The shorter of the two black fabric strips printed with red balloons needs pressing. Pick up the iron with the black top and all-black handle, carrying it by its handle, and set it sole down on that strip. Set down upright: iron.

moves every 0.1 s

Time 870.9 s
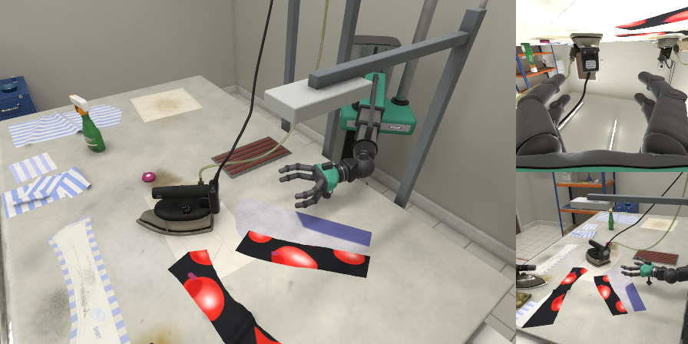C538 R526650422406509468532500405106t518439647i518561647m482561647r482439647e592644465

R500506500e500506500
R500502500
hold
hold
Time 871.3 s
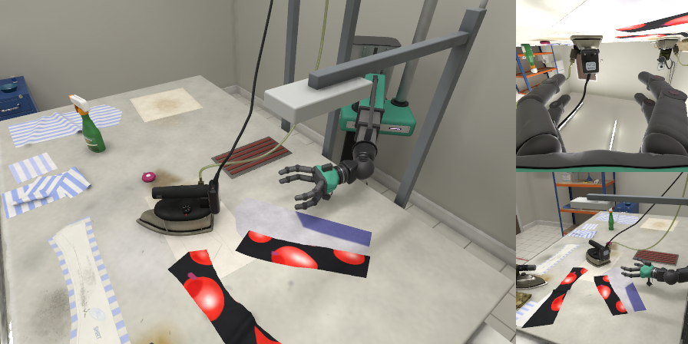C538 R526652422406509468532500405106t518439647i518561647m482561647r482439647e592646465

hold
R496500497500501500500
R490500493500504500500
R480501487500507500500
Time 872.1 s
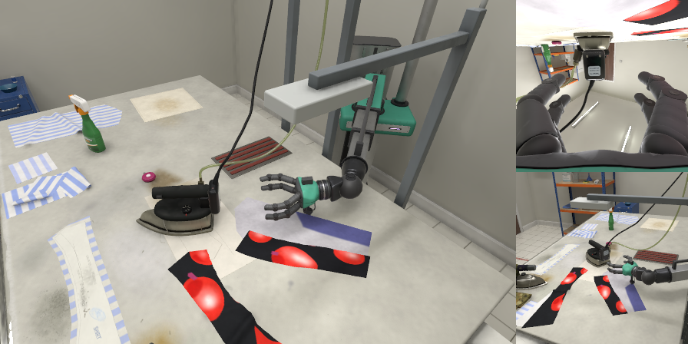C538 R505652412401509494506500400106t518439647i518561647m482561647r482439647e578646442

R456500487500518500500
R457500492500517500500
R460500496500517500500
R465499500500516500500
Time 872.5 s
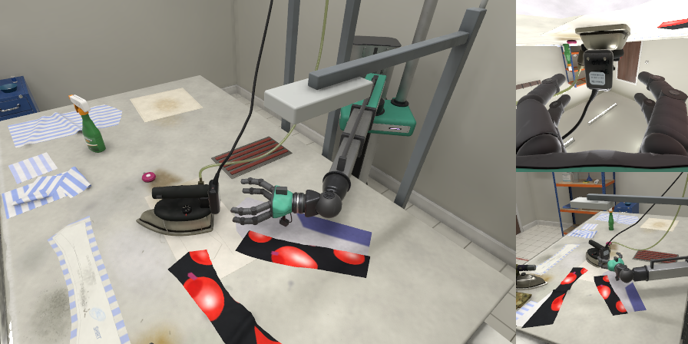C538 R487652410402509520480500402106t518439647i518561647m482561647r482439647e559646422

R470499502500514501500
R480499503500509500500
R488500502500506500500
hold
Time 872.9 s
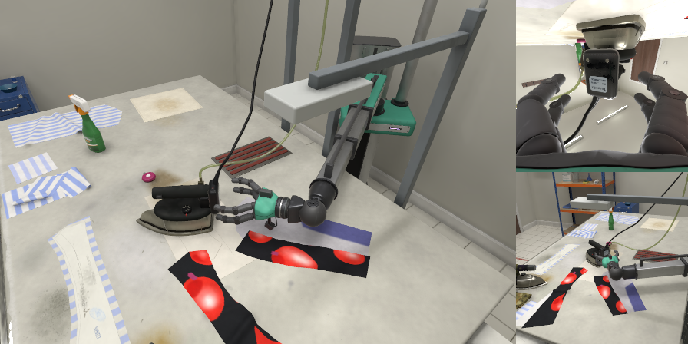C538 R479652411406509532467500405106t518439647i518561647m482561647r482439647e548646414

R499500500
hold
hold
R497500497500501500500t500506500i500496500m500496500r500504500
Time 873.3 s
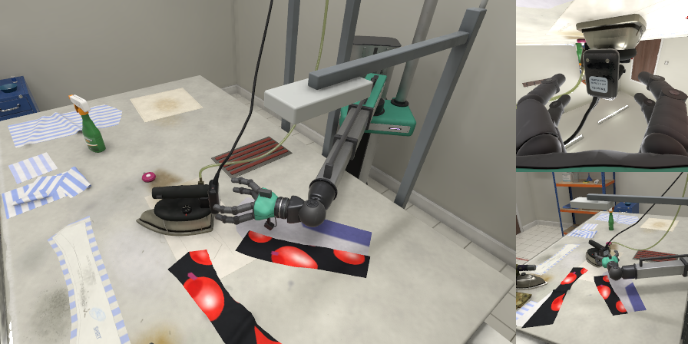C538 R479652411406509533467500405106t518439647i518561647m482561647r482439647e548646414

R494500495500503500500t500514500i500488500m500488500r500512500
R492500496500505500500
R491500498500506500500t500508500i500488500m500488500r500511500
R490500499500508500500t500503500i500488500m500488500r500512500
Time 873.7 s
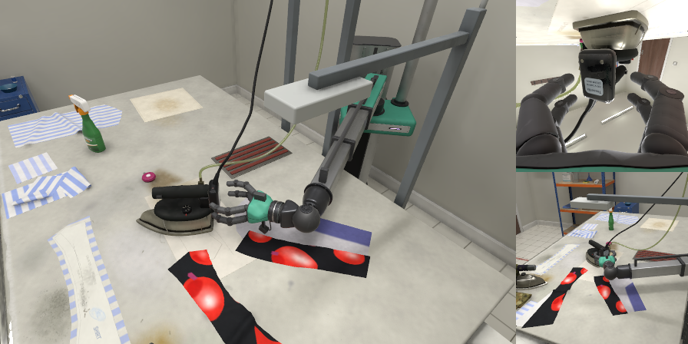C538 R476652410408509538461500408081t518452647i518549647m482549647r482450647e544646409

R489500500500510500500t500502500i500488500m500488500r500512500
R489500501500511500500t500504500i500495500m500495500r500510500
R491500502500511500500t500507500i500495500m500495500r500505500
R494500503500511500500t500509500r500503500
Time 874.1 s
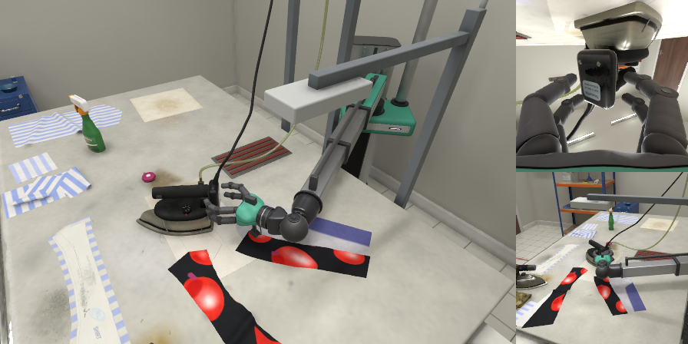C538 R472652411415509553447500415068t518456647i518540647m482540647r482462647e535646401

R496500503500511500500t500502500i500491499m500491499r500507499
R497500503500510500500t500510499i500479496m500479496r500520496
R499500503500508500500t500504499i500495499m500495499r500505499
R500500505500506500500t500502500i500503501m500504501r500494501
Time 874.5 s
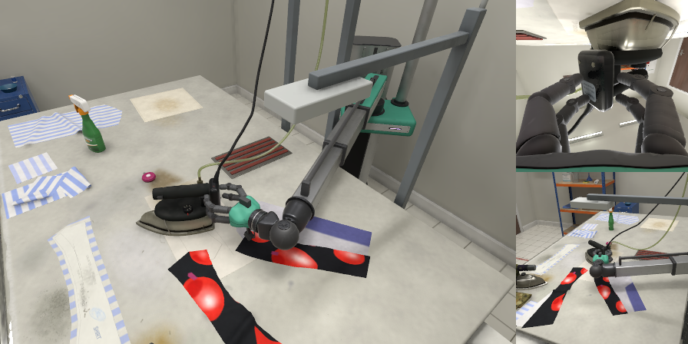C538 R471652413425509565435500424047t518466646i518529645m482529645r482471645e529646395

R500499504500503500500i500509501m500509501r500490501
R499500502i500507501m500507501r500492501
Rr500497500
hold
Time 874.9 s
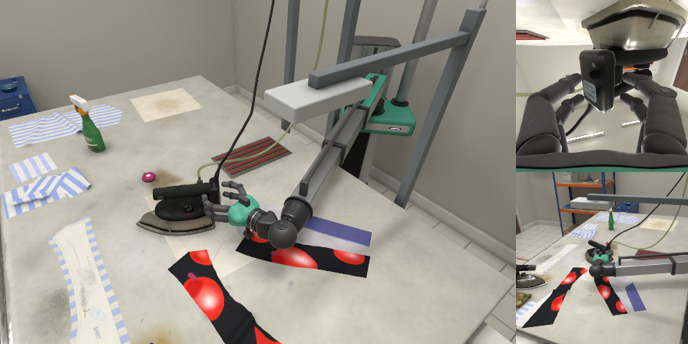C538 R471652413426509566433500425058t518463647i518537647m482537647r482463646e528646395

R500500500i500499500
hold
hold
hold
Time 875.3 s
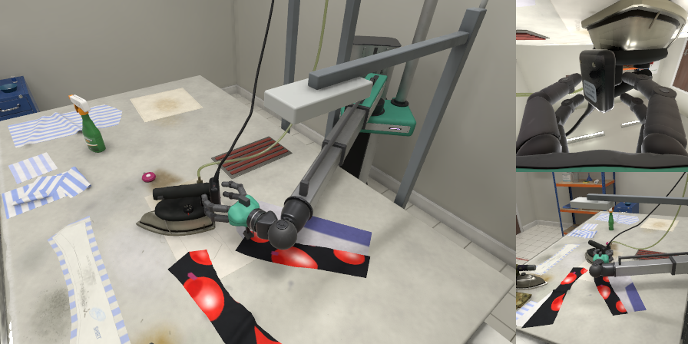C538 R471652413426509566433500425057t518463647i518537647m482537647r482463646e528646395

hold
hold
hold
hold
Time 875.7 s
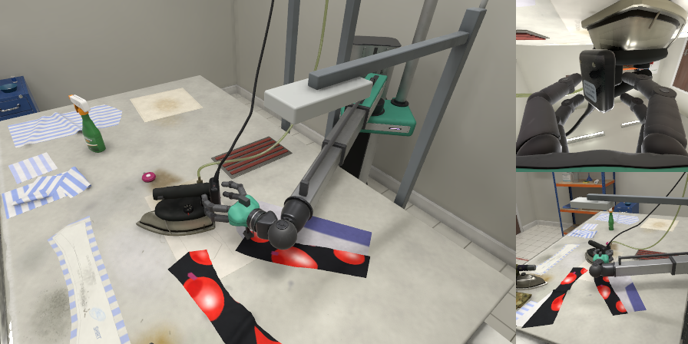C538 R471652413426509566433500425057t518463647i518537647m482537647r482463646e528646395

R499500501t500502500i500498500m500498500r500502500
R498500502t500505500i500495500m500495500r500505500
hold
Rt500505500i500495500m500495500r500505500
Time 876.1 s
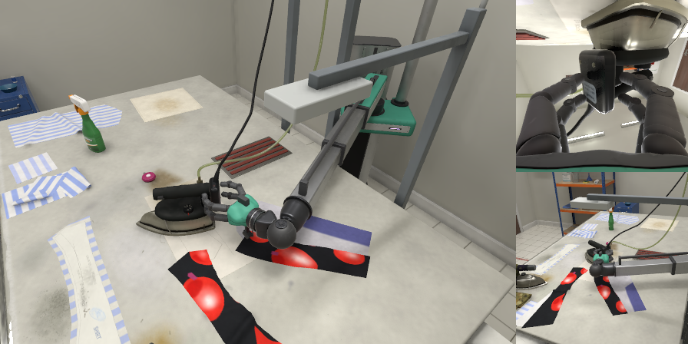C538 R470652414426509566433500425049t518468647i518533647m482533647r482466646e528646395

Rt500505500i500495500m500495500r500505500
Rt500505500i500495500m500495500r500505500
Rt500505500i500495500m500495500r500505500
Rt500502500i500495500m500495500r500499500
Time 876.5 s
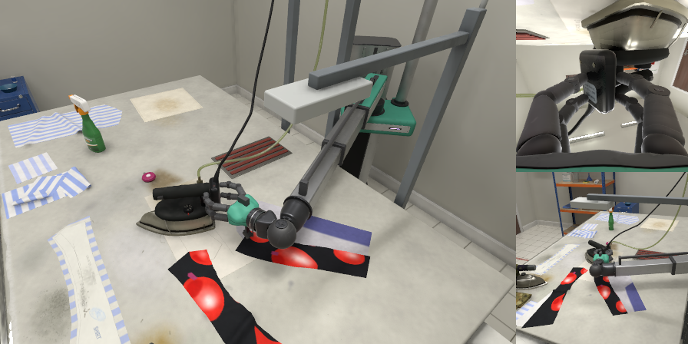C538 R470652414426509566433500425040t518472647i518528647m482528647r482470647e528646395

Rt500499500i500499500m500495500r500499500
Rt500502499i500498499m500498499r500502499
Rt500513496i500483495m500484495r500519495
Rt500524492i500469488m500470488r500534488
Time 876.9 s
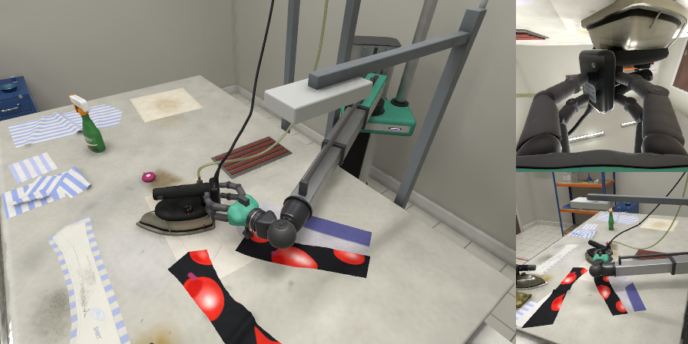C538 R470652414426509566433500425036t518475646i518526647m482525646r482471646e528646395

Rt500529488i500460480m500461481r500541482
Rt500526489i500460480
Rt500522490r500534484
Rt500521491r500530486
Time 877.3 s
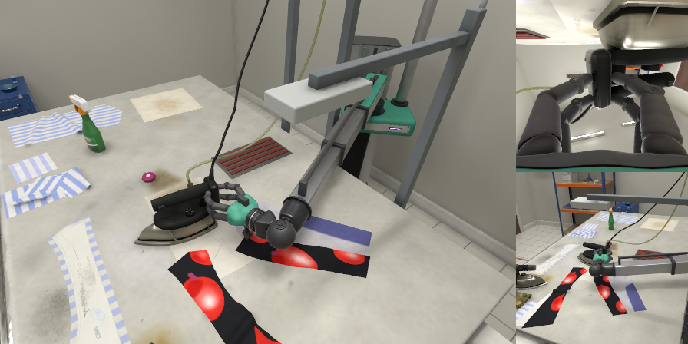C538 R470651414426508567433500426025t518480644i518521646m482521645r482479644e527646395

Rm500466483
Rr500530487
hold
hold
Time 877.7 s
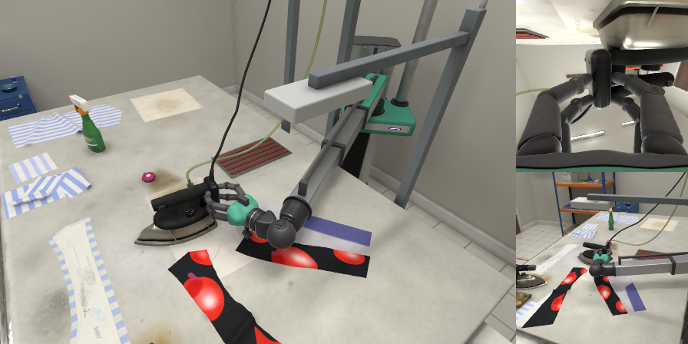C538 R470651414426508567433500426025t518480644i518521646m482521645r482479644e527646395

hold
hold
hold
hold
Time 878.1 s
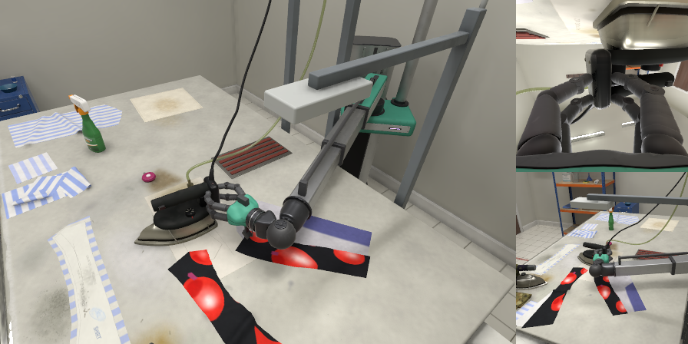C538 R470651414426508567433500426025t518480644i518521646m482521645r482479644e527646395

hold
hold
hold
hold
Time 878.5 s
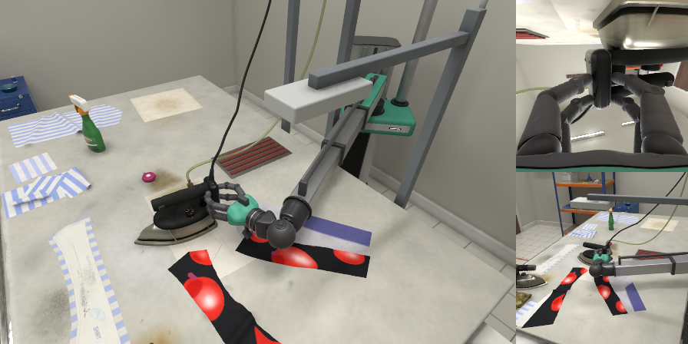C538 R470651414426508567433500426025t518480644i518521646m482521645r482479644e527646395

Ri500464479
hold
hold
hold
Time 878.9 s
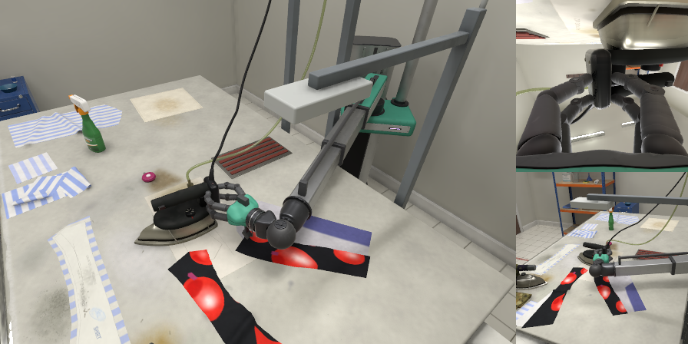C538 R470651414426508567433500426025t518480644i518521646m482521645r482479644e527646395

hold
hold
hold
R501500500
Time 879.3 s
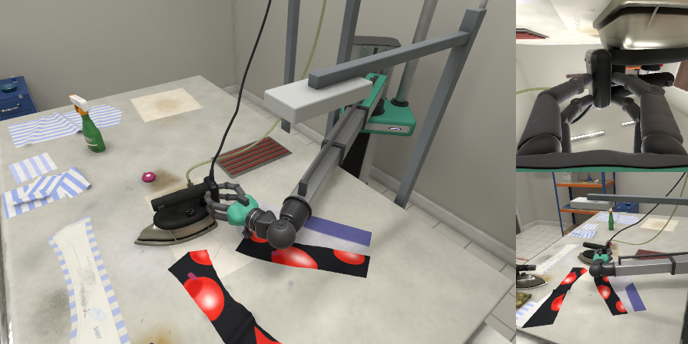C538 R470651414426508567433500426025t518480644i518521646m482521645r482479644e527646395

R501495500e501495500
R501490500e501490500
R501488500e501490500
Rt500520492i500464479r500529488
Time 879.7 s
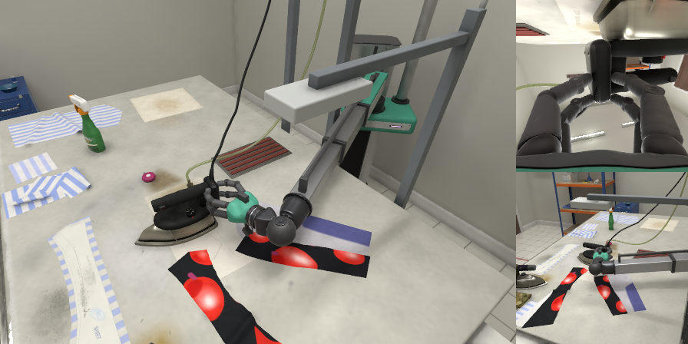C538 R470648414426509567433500426025t519480644i518521646m482520645r482479644e527643395

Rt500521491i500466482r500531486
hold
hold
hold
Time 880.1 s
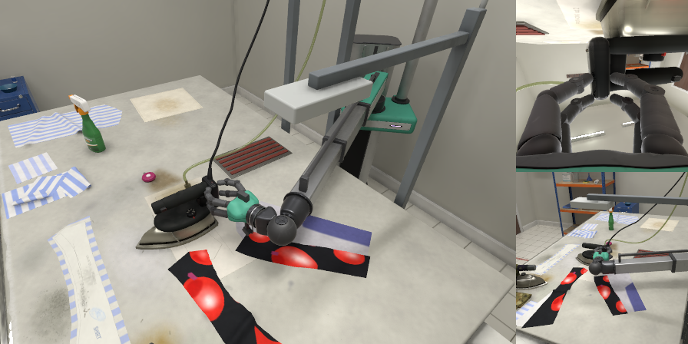C538 R470648414426509567433500426024t519480644i518520645m482520645r482480644e527643395

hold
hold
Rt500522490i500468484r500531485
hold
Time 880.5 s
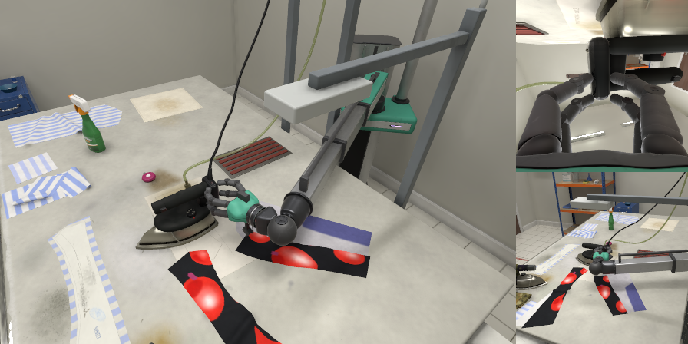C538 R470648414426509567433500426023t519480644i518520645m482520645r482480644e528643395

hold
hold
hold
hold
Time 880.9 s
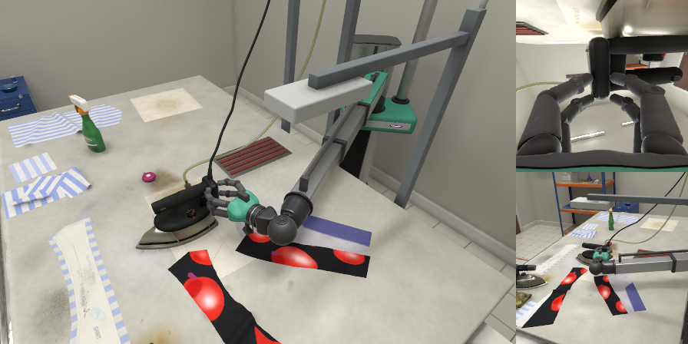C538 R470648414426509566433500426023t519480644i518520645m482520645r482480644e528643395

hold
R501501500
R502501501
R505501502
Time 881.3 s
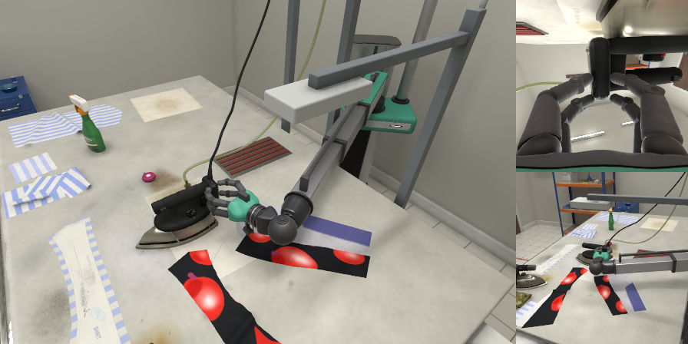C538 R471648414426509566434500425023t519481644i518520645m482520645r482480644e528643395

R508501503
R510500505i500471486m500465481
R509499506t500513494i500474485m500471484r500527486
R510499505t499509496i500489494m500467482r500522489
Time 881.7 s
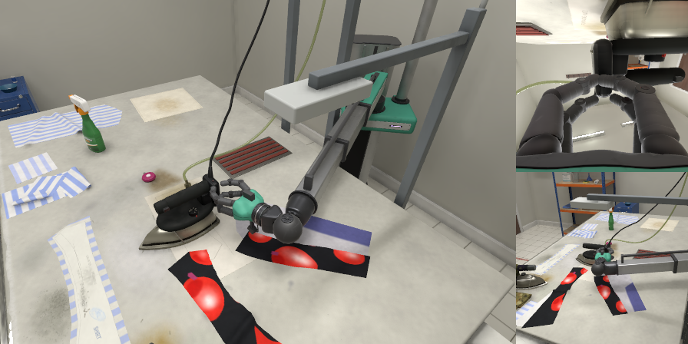C538 R474648416425509566434500425000t519491640i518501638m482520645r482487642e531643397

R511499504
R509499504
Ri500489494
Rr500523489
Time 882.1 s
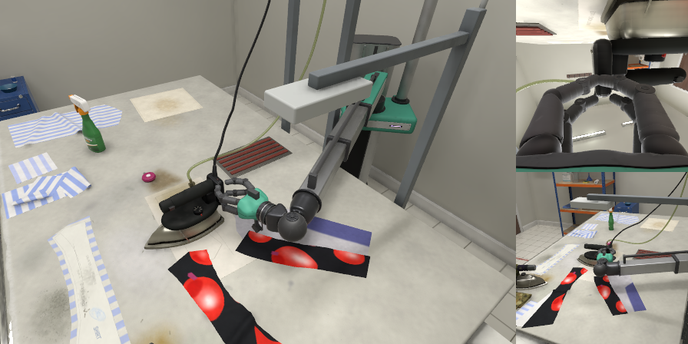C538 R477648417426509566434500425000t518491641i518502638m482519645r482486642e534643398

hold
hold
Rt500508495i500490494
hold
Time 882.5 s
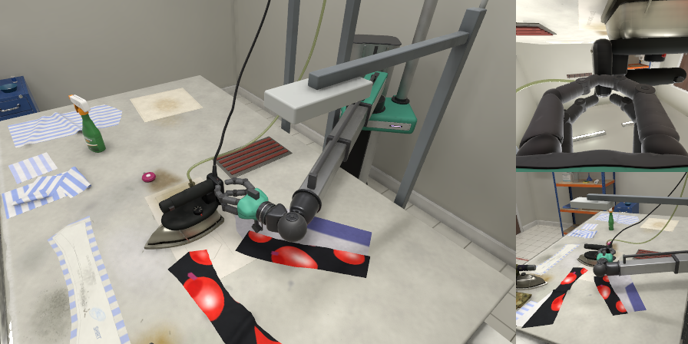C538 R477648417426509566433500425000t518491641i518502638m482519646r482486642e534643398

Rt500507495
Ri500491494r500523488
Rt500502498i500497498m500473487r500517492
Rt500496501i500506502m500482492r500508497
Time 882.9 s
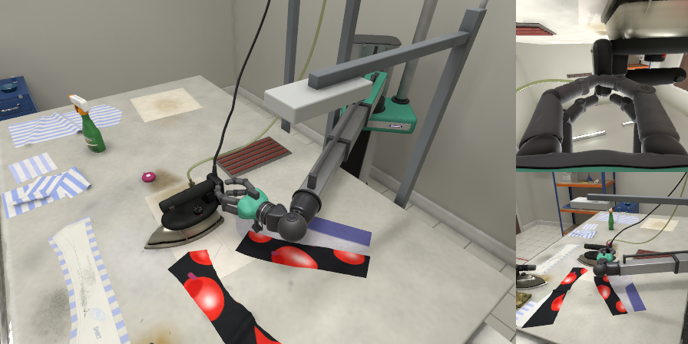C538 R477648417426509566433500425000t518490640i518502638m482519646r482486642e534643398

Rt500489504i500515506m500492497r500499501
Rt500484506i500523508m500502500r500489504
Rt500491503i500513505m500496498r500495502
R500500501t500508497i500490496m500481492r500511496
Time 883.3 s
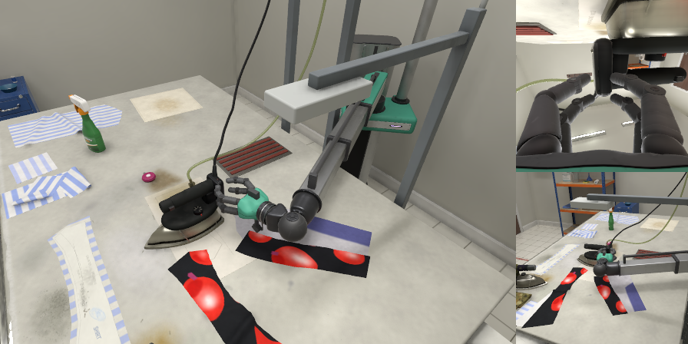C538 R477648417426509566433500425027t518477645i518520645m482520645r482480645e534643398

Rt500523490i500470484m500467483r500530485
Rt500521490i500471484r500528485
Rt500512495i500484491m500467483r500524488
Rt500505498i500494498m500471485r500520490
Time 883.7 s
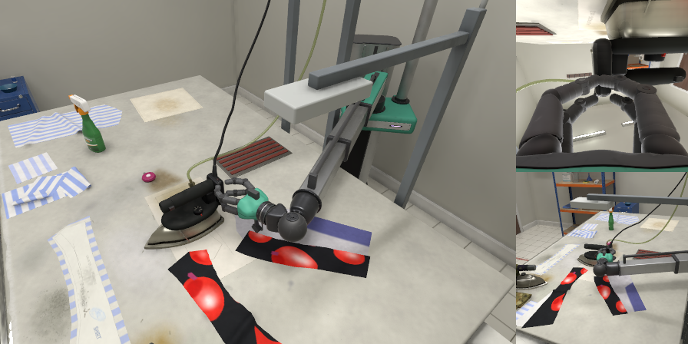C538 R477648417426509566434500425000t518491639i518502637m482520645r482486643e534643398

Rt500498501i500502502m500479491r500512495
Rt500491503i500511505m500489495r500502499
Rt500485505i500519507m500499499r500492502
Rt500490504i500514506m500496499r500496502
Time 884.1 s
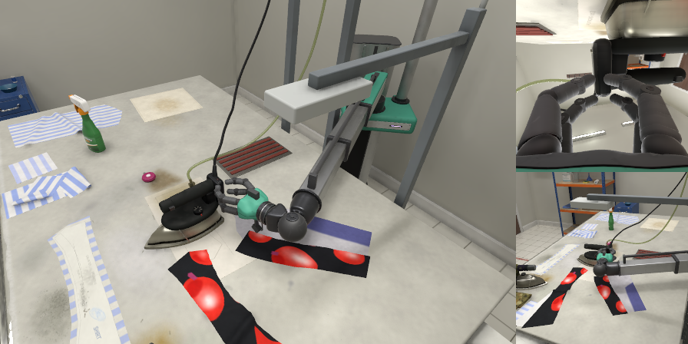C538 R477648417426509566434500425018t518481644i518514643m482520645r482484643e534643398

Rt500506498i500493497m500481492r500510496
Rt501521490i500473485m500467483r500527486
Rt501520491i500472485r500527486
Rt500511495i500484492r500524488
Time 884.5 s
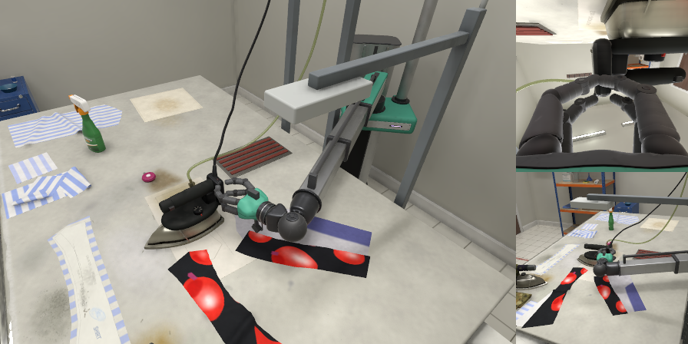C538 R477648417426509566434500425000t519491640i518502637m482520645r482486642e534643398

Rt500502500i500497500m500474488r500517493
Rt500496502i500506503m500483493r500508497
Rt500489504i500514506m500493497r500498501
Rt500484505i500521507m500502500r500489503
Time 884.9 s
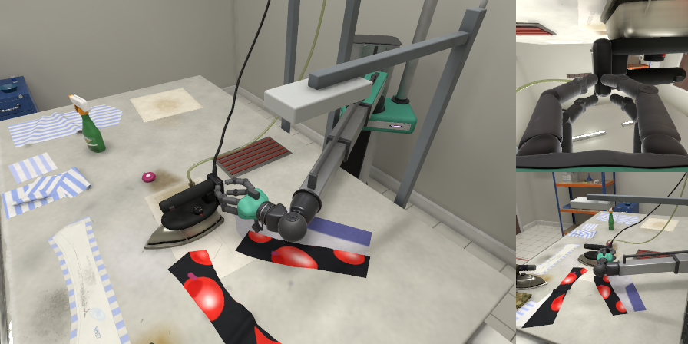C538 R477648417426509566434500425009t519485643i518510641m482520645r482486643e534643398

Rt500496501i500506502m500489496r500501500
Rt500513495i500484492m500475489r500517493
R500500500t500523490i500470484m500466483r500530485
Rt500517492i500476487r500525487
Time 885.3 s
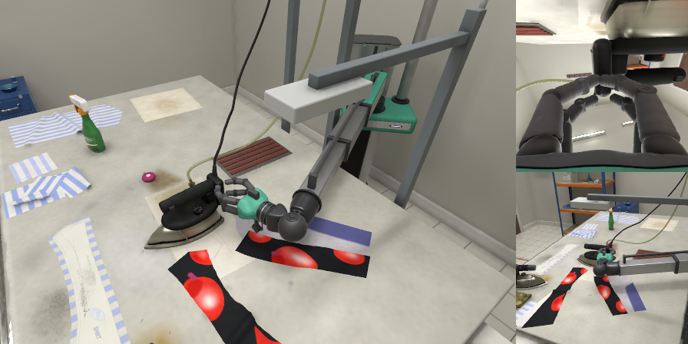C538 R477648417426509566434500425000t519491640i518502637m482520645r482486642e534643398

Rt500508496i500489494
Rt500502499i500497499m500474487r500517492
Rt500496502i500506503m500483493r500508497
Rt500489504i500514506m500493497r500498501
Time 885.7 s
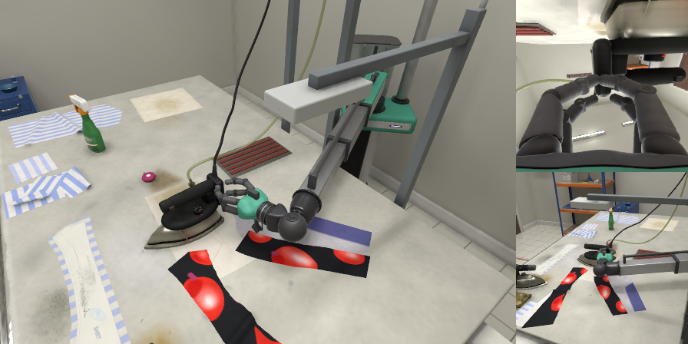C538 R477648417426509566434500425000t519489641i518504639m482520645r482486643e534643398

Rt500484505i500522508m500502500r500490503
Rt500496502i500506503m500490496r500502500
Rt500512495i500484493m500475489r500517493
Rt500523490i500470484m500466483r500529485
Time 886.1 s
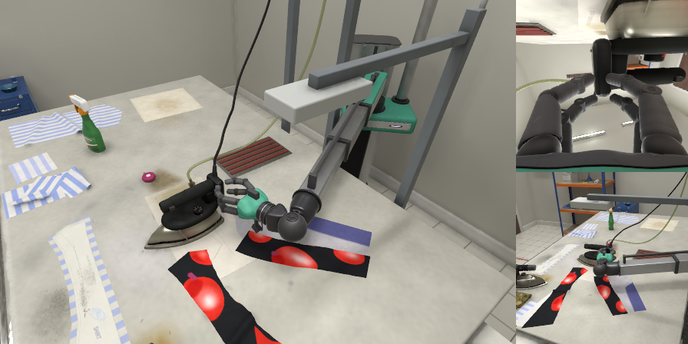C538 R477648417426509566434500425005t519487642i518508641m482520645r482486643e534643398

Rr500525487
Rt500507497i500490495m500469484r500522489
Rt500499500i500500501m500477490r500514494
Rt500493503i500509505m500487495r500504499
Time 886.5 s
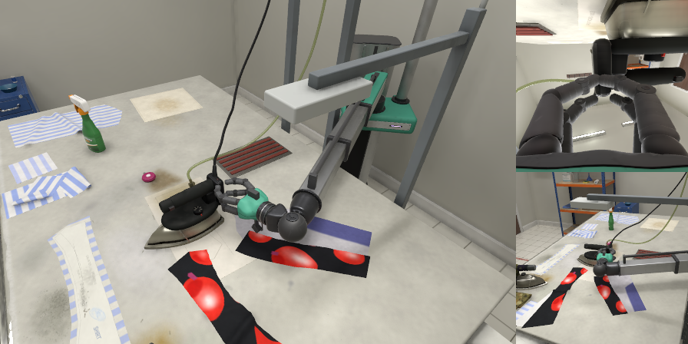C538 R477648417426509566434500425000t519491640i518503638m482520645r482486643e534643398

Rt500486505i500518507m500497499r500494502
Ri500518506m500499499r500493502
Rt500502499i500497498m500484493r500508497
Rt500518492i500476487m500470485r500524488
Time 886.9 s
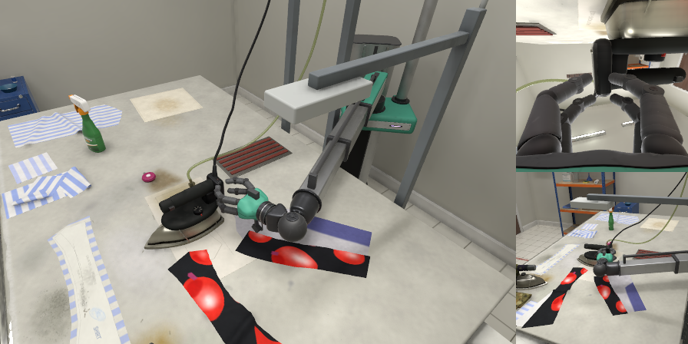C538 R477648417426509566434500425016t519482644i518514643m482520645r482485643e534643398

Rt500522490i500471484m500467483r500528486
Rt500514494i500481490r500524488
Rt500506497i500492496m500469484r500522489
Rt500499500i500500501m500477490r500513494
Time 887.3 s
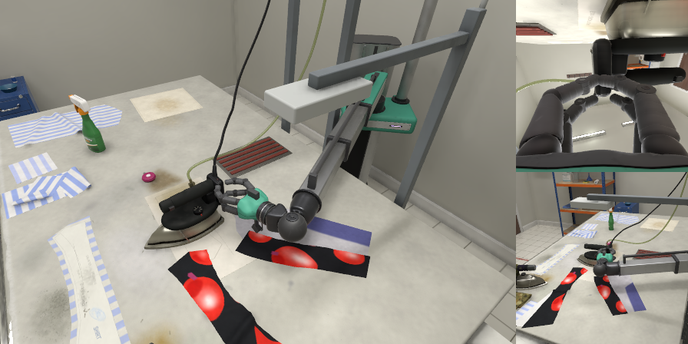C538 R477648417426509566434500425000t519491640i518502637m482520645r482486642e534643398

Rt500493503i500509505m500487495r500504499
Rt500487505i500518507m500497499r500494502
Rt500488504i500518506m500499499r500493502
Rt500502499i500498499m500484494r500507498
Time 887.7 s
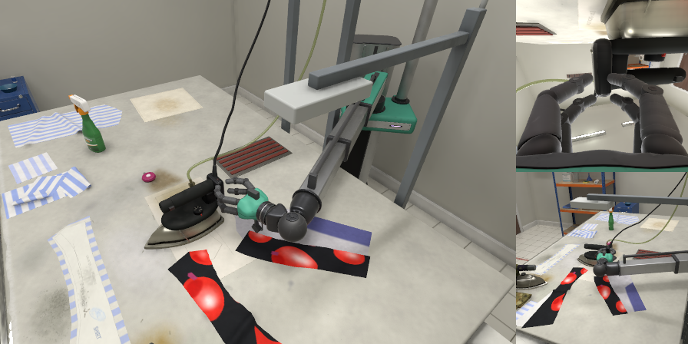C538 R477648417426509566433500425020t519480645i518516644m482520645r482483644e534643398

Rt500518491i500477487m500470485r500524488
Rt500521490i500471485m500467483r500528486
Rt500514494i500481490r500524488
Rt500506498i500491496m500469484r500522489
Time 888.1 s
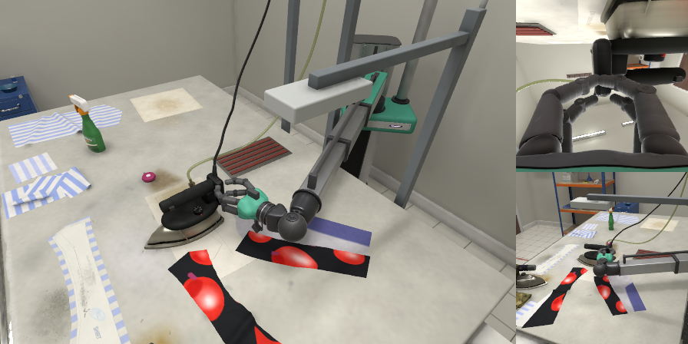C538 R477648417426509566434500425000t519491640i518502637m482520645r482486642e534643398

Rt500500501i500500501m500477490r500513495
Rt500493503i500509504m500487495r500504499
Rt500486504i500518507m500497499r500494502
Rt500488504i500516506
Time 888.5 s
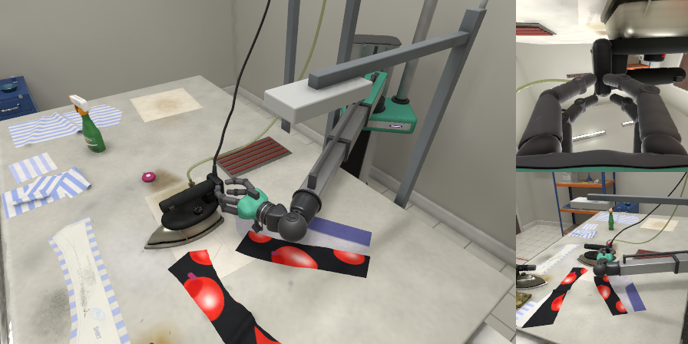C538 R477648417426509566433500425015t519482643i518513643m482520645r482485643e534643398

Rt500503498i500496498m500482493r500509497
Rt500519492i500475487m500469485r500525488
Rt500521491i500472485m500467483r500527486
Rt500513495i500483491r500524488
